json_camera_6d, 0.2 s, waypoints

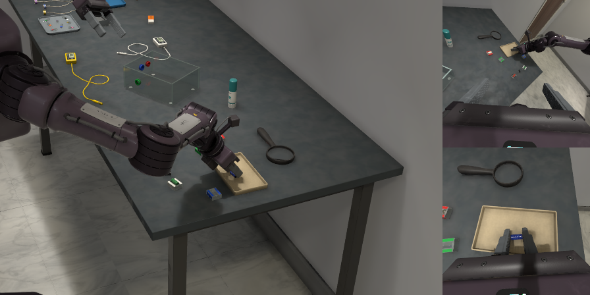R 36 61 2021, 46 50 73, 57 47 -68, 23. L -307 -322 2060, 59 80 -9, -32 13 -94, 110. Camera 1172, 4 -84 -54
{"right": {"position": [0.036, 0.061, 2.021], "rotation": [0.680, -0.730, 0.071, 0.571, 0.467, -0.675], "gripper": 0.023}, "left": {"position": [-0.307, -0.322, 2.060], "rotation": [0.742, -0.581, -0.335, -0.323, 0.128, -0.938], "gripper": 0.110}}

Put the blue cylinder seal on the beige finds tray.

{"right": {"position": [0.036, 0.061, 2.021], "rotation": [0.680, -0.730, 0.071, 0.571, 0.467, -0.675], "gripper": 0.038}, "left": {"position": [-0.307, -0.322, 2.060], "rotation": [0.741, -0.582, -0.335, -0.323, 0.129, -0.938], "gripper": 0.110}}
